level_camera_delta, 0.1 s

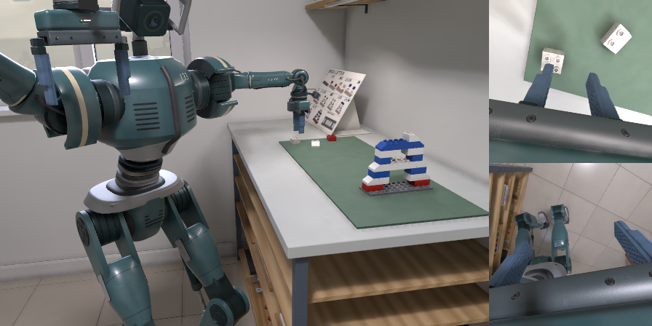R -250 72 614, 0 100 0, -69 0 -72, 110. L 210 356 1521, 0 100 -1, 26 -1 -97, 45. Base. Camera 1266, -1 31 95, 100 4 0

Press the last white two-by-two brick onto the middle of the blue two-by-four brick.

R500500500 L489515523500499500500 B500500500
